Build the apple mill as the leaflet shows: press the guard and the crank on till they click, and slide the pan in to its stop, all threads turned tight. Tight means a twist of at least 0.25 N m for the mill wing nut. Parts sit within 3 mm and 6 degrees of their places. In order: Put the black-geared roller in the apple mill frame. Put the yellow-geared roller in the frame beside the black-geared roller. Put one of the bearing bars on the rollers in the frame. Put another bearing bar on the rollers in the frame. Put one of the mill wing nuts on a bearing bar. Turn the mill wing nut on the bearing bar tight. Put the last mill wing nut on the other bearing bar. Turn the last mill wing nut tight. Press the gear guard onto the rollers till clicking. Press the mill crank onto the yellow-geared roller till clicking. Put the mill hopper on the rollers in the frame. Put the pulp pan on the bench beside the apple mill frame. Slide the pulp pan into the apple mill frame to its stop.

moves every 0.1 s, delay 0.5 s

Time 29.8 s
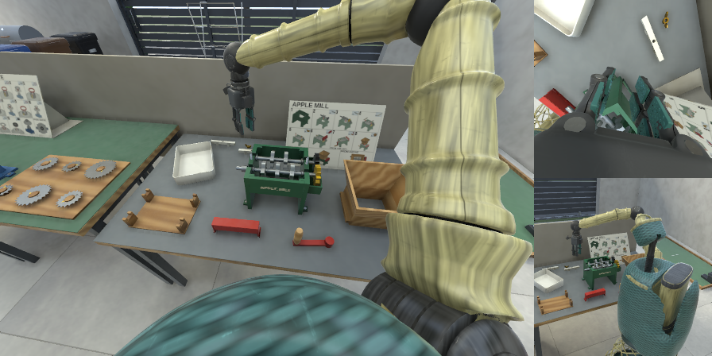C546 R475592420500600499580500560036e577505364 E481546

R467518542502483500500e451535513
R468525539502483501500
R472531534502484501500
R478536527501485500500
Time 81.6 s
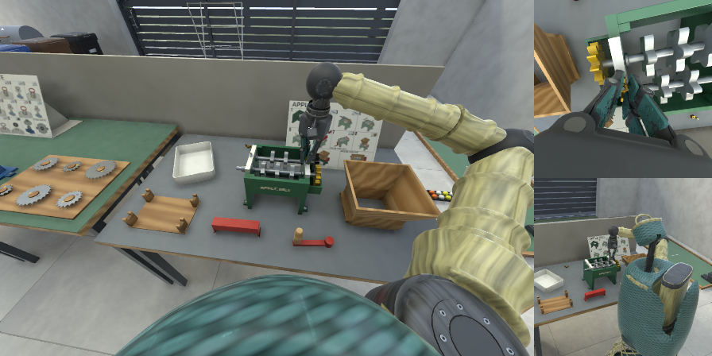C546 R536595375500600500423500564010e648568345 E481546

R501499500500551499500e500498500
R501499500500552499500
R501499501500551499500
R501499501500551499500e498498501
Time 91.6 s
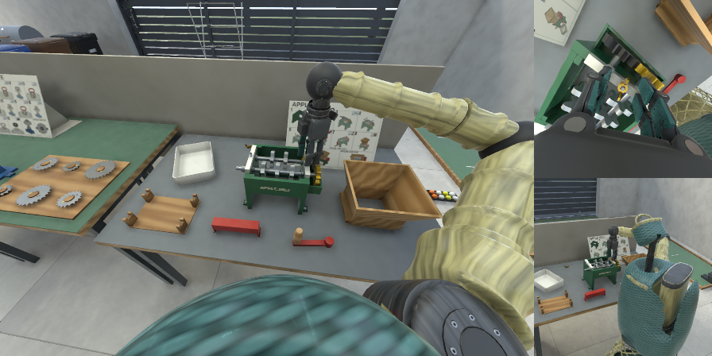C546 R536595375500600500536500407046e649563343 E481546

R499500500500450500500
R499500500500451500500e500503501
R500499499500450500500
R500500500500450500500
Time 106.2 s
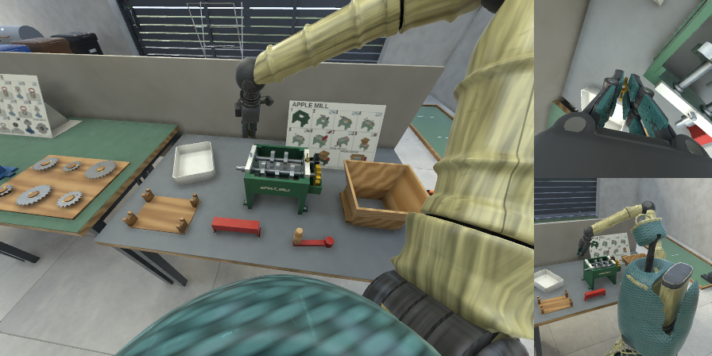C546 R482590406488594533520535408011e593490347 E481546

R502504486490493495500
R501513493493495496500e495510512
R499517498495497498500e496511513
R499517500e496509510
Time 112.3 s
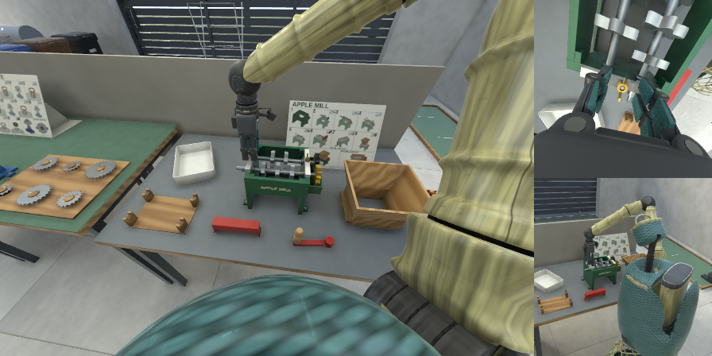C546 R486595381500600500497500400046e583479340 E481546

R500500500500447501500e515526516
R500500500500448500500e512525514
R499500499500447500500
R499500499500447500500e508521512
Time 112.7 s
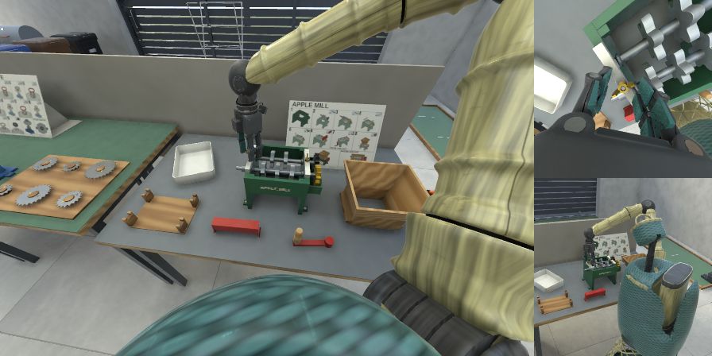C546 R485595381500600500565500424046e591489347 E481546

R499500499500448500500
R500501500500448500500e507521511
R500500500500447500500
R500500500499446501500e506520509
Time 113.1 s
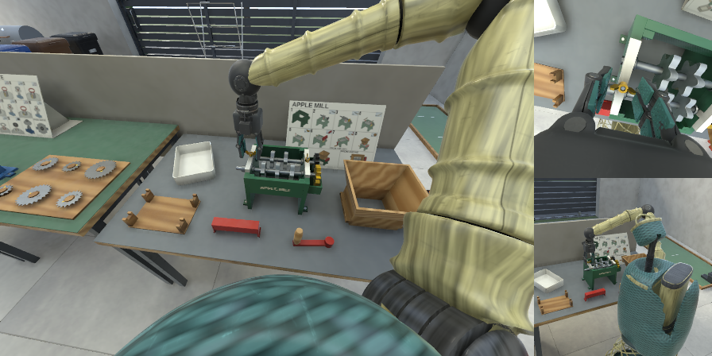C546 R486595381499600500600501495046e597501354 E481546

R499500499500447501500
R499501500500447500500e504517508
R500500499500447500500
R499500500500447500500e504518508
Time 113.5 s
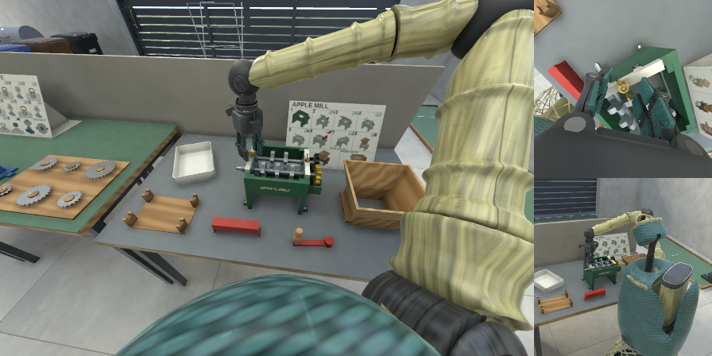C546 R485595381500600500573500568046e600510359 E481546

R499500500500447501500
R500501500500447501500e503516506
R500500499500447500500
R500499499500448500500e502515506
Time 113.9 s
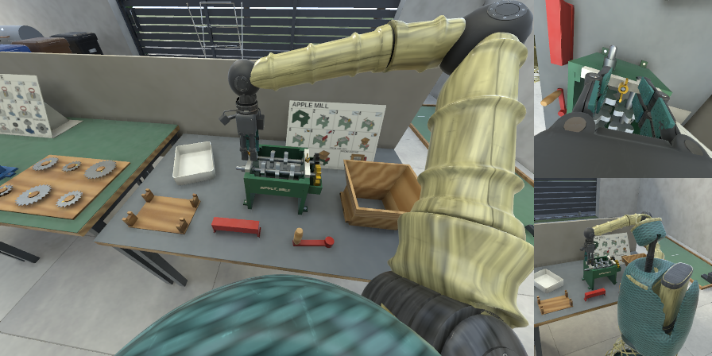C546 R485595381500600500501500600046e603517362 E481546

R499500500500449500500
R500501500500450501500e503513504
R500500499500450501500
R499499499500449500500e501513505
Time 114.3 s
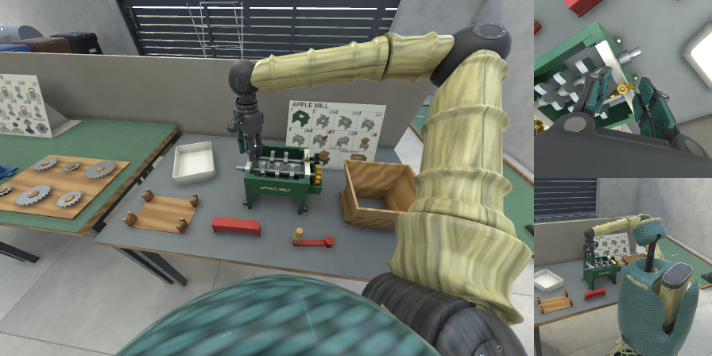C546 R486595381499600499428500570046e604524365 E481546

R499500500500449500500
R500501501500450500500e501512504
R500500500500450501500
R500499499500456501460e501510503
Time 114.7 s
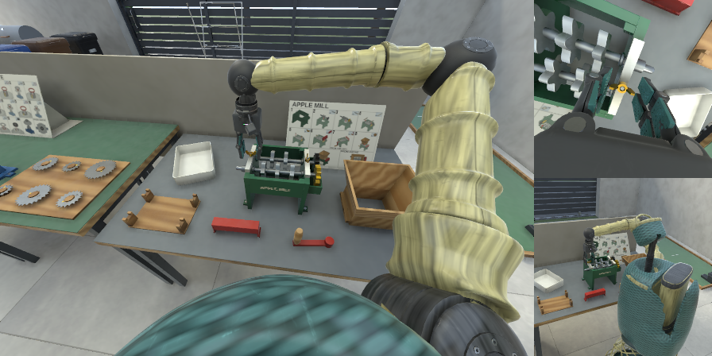C546 R486595381500600500400500499046e605530367 E481546

R499500499500474500460
R499500500500498500460
R499500500500525500500
R499499499500544500500e499492497
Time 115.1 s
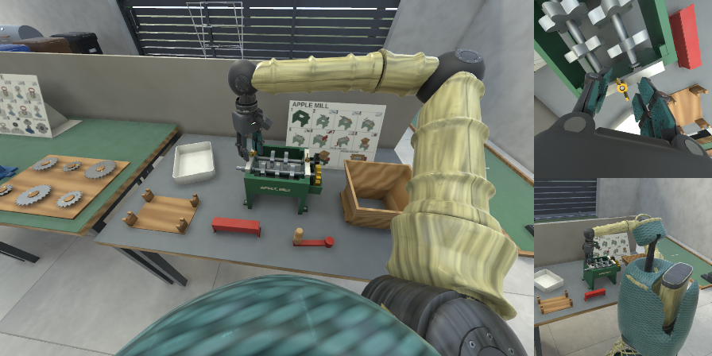C546 R486595381500600500429500429046e605535369 E481546

R499499499500550499500
R499499499500551499500e498489497
R499499499500551500500
R499499499500551500500e499489496
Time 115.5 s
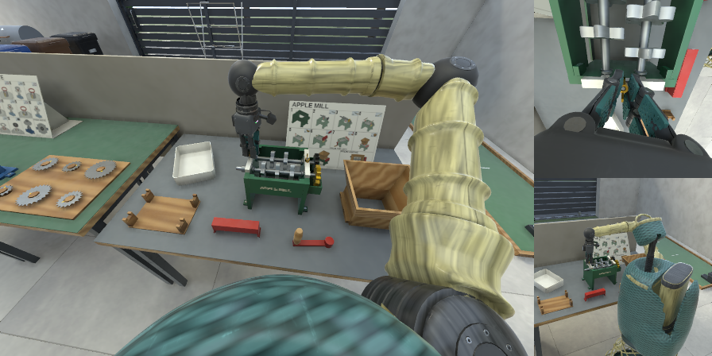C546 R486595381500600500461500408011e605538370 E481546

R499499499500551499500
R499499499500551500500e498487495
R499499499500551499500
R499499499500551499500e497487496
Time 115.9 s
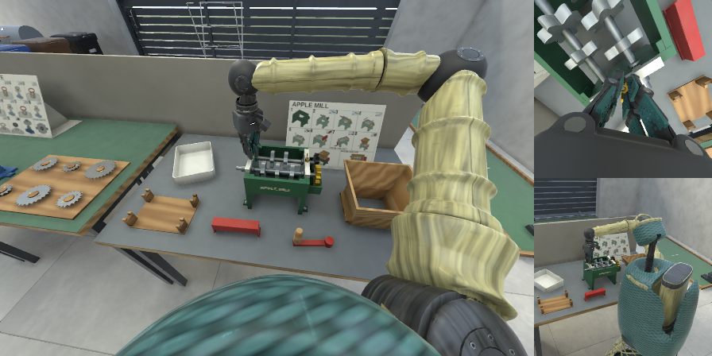C546 R486595381500600500411500455010e605533368 E481546

R499499499500551499500
R499499499500551500500e497487495
R499499499500551499500
R499499499499553499500e495485494
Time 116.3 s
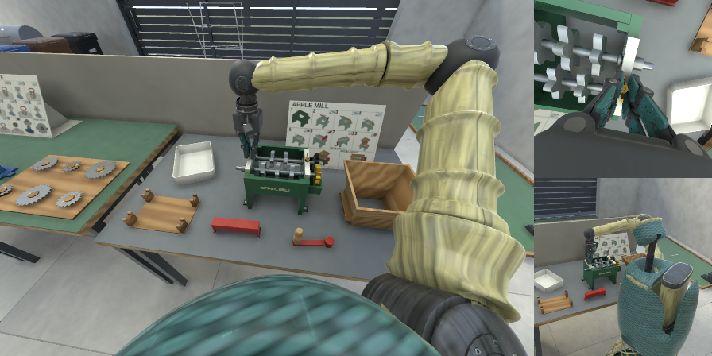C546 R486595381499600500405499531010e605528366 E481546

R499499499500554499500
R499499499500553499500e495484493
R499499499500553499500
R499499499500553499500e494482492
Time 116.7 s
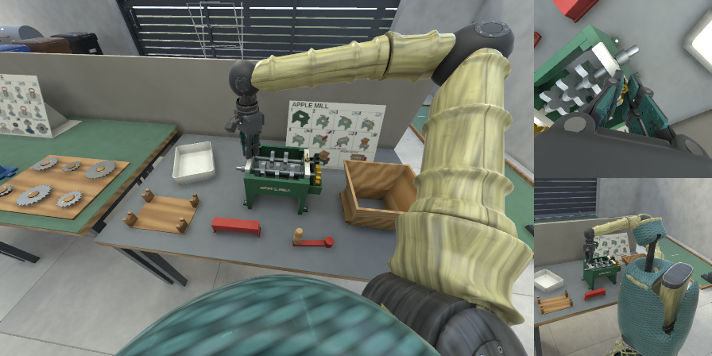C546 R486595381499600500453500588010e604522364 E481546

R499499499500553499500
R499499499499553499500e492481492
R499499499499554499500
R499499499499553499500e491479490
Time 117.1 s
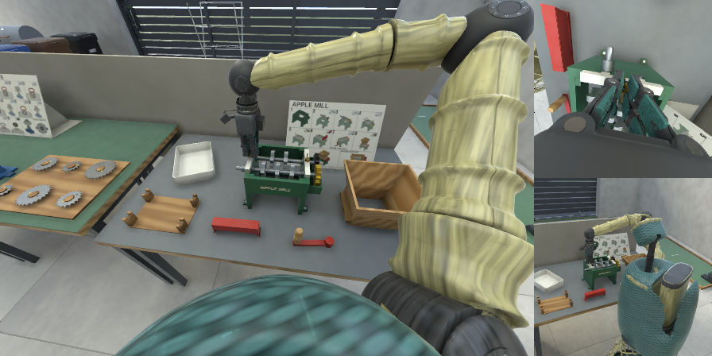C546 R486595381499600500532500595010e602515361 E481546

R499499499500553499500e490480489
R499499499500554499500
R499499499499554499500e486476486
R499499499499554499500e486476486
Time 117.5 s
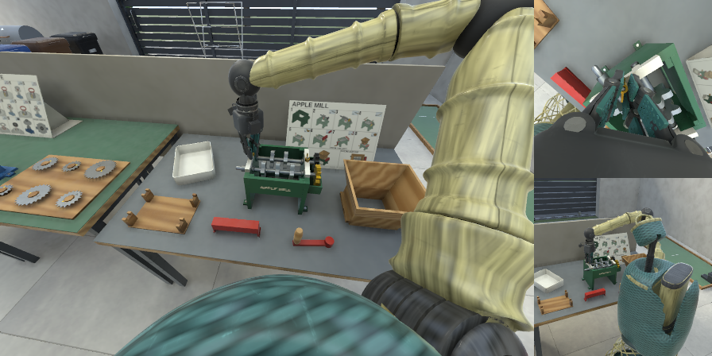C546 R486595381499600500590501543010e600507357 E481546

R499498499500553499500e483475485
R499498499500553499500
R499498499500553500500e479473481
R499498499500553499500
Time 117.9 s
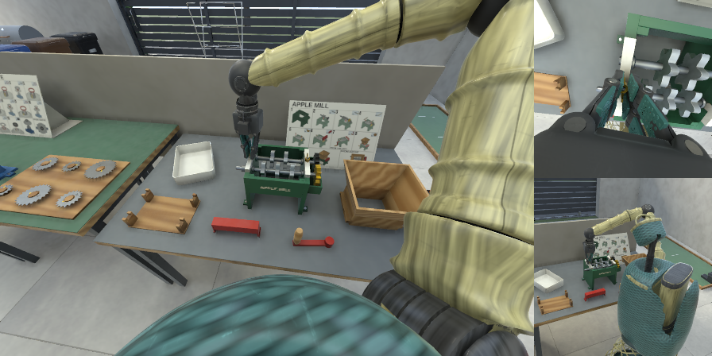C546 R485595381499600500593501464010e595497351 E481546

R499498500499539499500e481480484
R499498500500517499500
R500498500500504500500
hold
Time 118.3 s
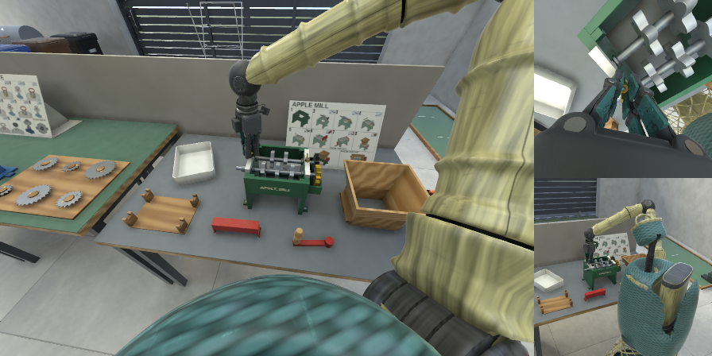C546 R485595381499600500537500407010e588486344 E481546

R499498500500499500536
hold
R499498499500499500500e495495497
R500500499500487500500e494495496
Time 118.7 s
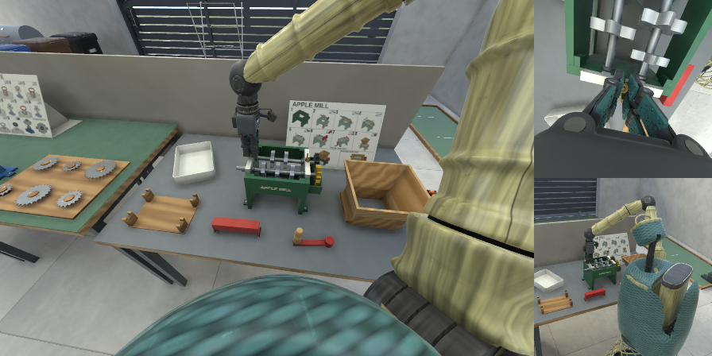C546 R486595381499600500483500401010e581478338 E481546

R500500499500470500500
R500500500500458500500e518519515
R501501501500451500500e523526521
R500501500500449500500e523528521
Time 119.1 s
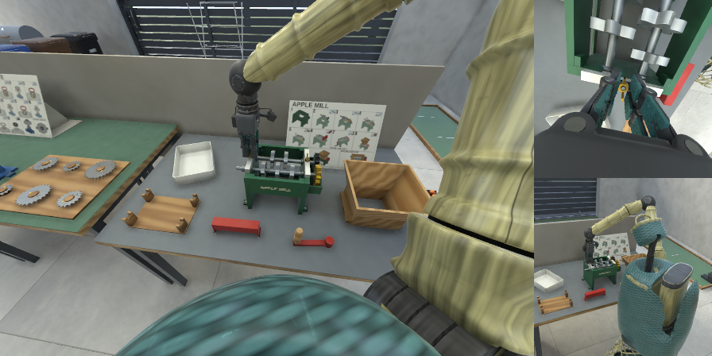C546 R485595381499600500483500401028e581478338 E481546

R499500499500447501500
R499500500500447501500e518527518
R500500500500447500500e516527517
R500500500500447500500
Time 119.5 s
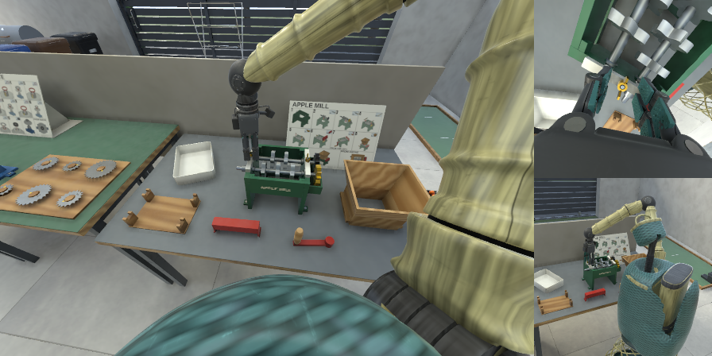C546 R486595381500600500522500402046e583480340 E481546

R499500499500447500500e512524514
R499500499500447500500
R500501500500447500500e510522513
R499500500500447501500
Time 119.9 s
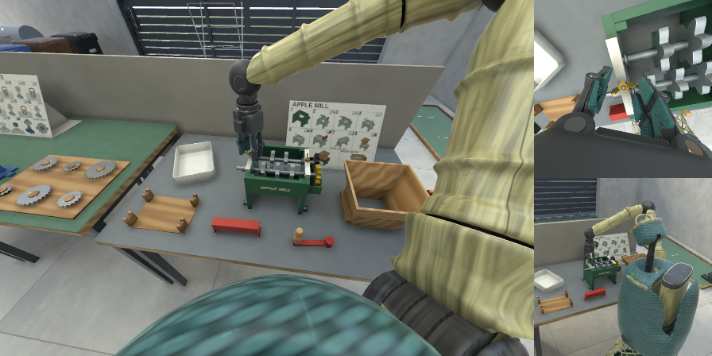C546 R486595381499600500585501447046e592492349 E481546

R499500500499448501500e508521510
R500500500500448500500
R500500500500447500500e506519509
R499500499500446500500
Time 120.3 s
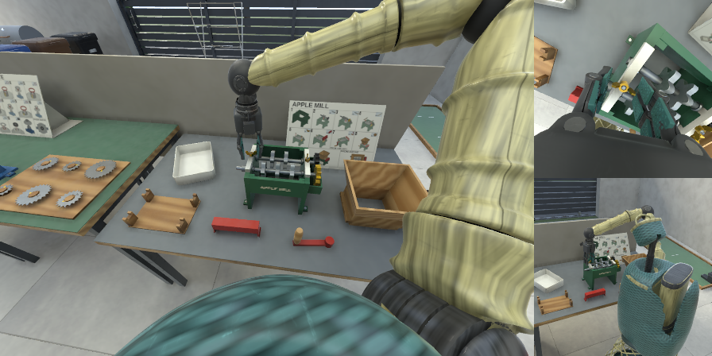C546 R486595381500600500597500525046e597502355 E481546

R499501500500447501500e505518508
R500500499500447501500e505519508
R500500499500447500500
R500500500500447500500e502515507
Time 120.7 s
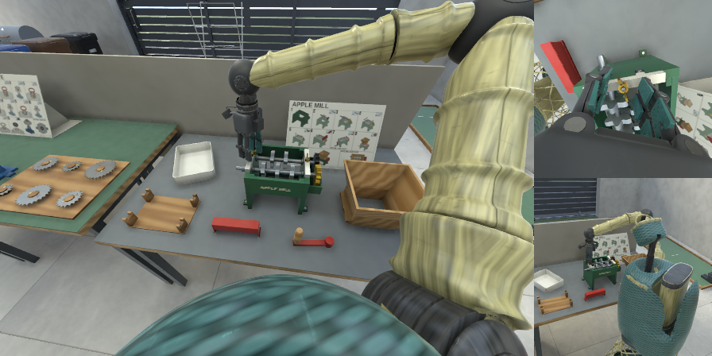C546 R486595381499600500549501587046e601511359 E481546

R499500500500448500500
R500500500500448501500e503516506
R500500499500448501500
R500500499500449500500e502514505
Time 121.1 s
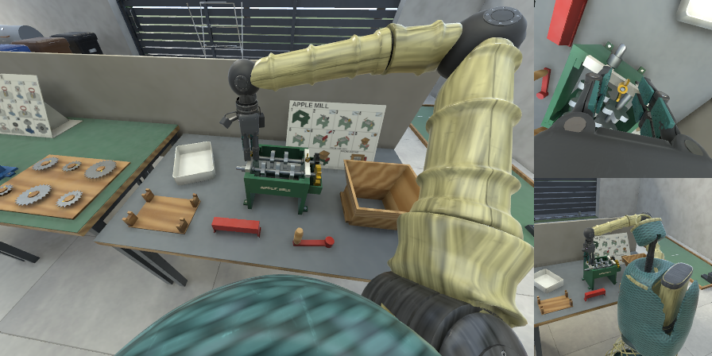C546 R486595381499600499470500596046e603519363 E481546

R499499500500449500500
R499500500500450501500e501512504
R499500500500450501500e502514505
R500500500500450500500
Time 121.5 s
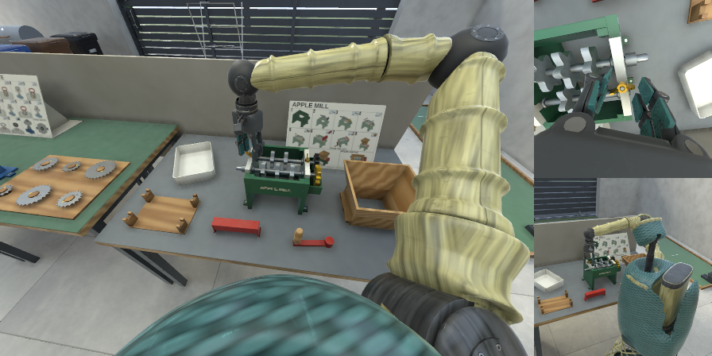C546 R486595381500600500411500546046e604525366 E481546

R500500500500449500500e501512504
R499500499500451501460
R500500500500467500460
R500500500500488500460
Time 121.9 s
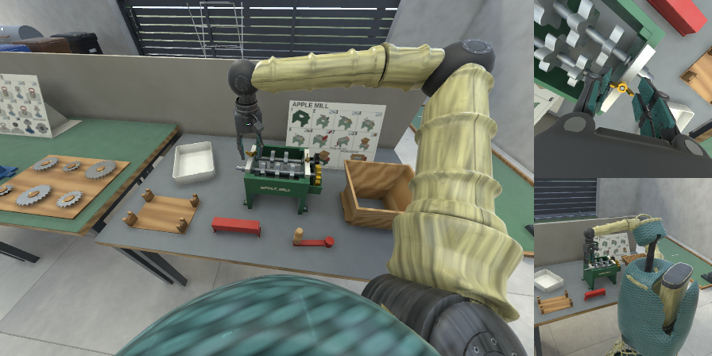C546 R486595381500600500405500470046e605531367 E481546

R499500499500514500470e499500500
R499500499500538500500
R499500499500549500500e500489496
R499499499500552499500e499489497
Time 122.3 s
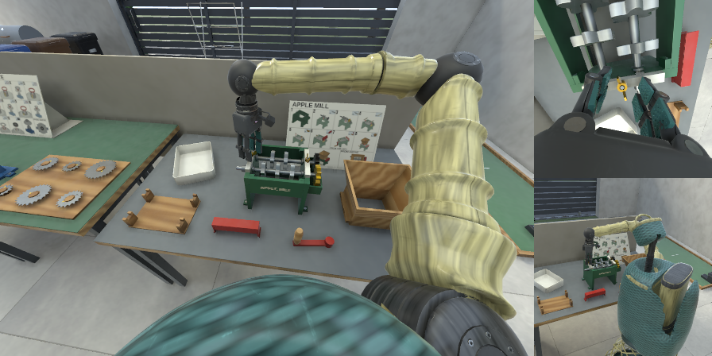C546 R485595381499600500452499412045e605536369 E481546

R499499499500552499500
R499499499500551500500e498489496
R499499499500551500500
R499499499500551499500e497487496
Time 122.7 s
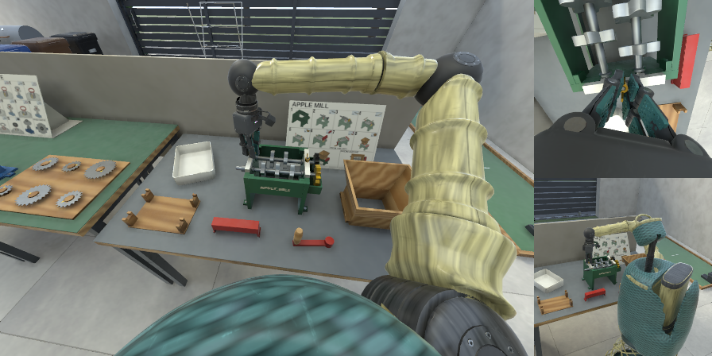C546 R486595381500600500439499421010e605535369 E481546

R499499499500551499500
R499499499500551500500e497485494
R499499499500552499500e497487495
R499499499499552499500
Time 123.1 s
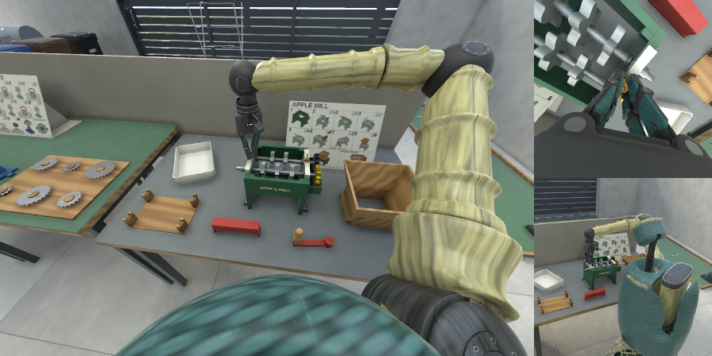C546 R486595381500600500401500487010e605530367 E481546

R499499499500551500500e496485494
R499499499500552499500
R499499499499553499500e495484494
R499499499500554499500
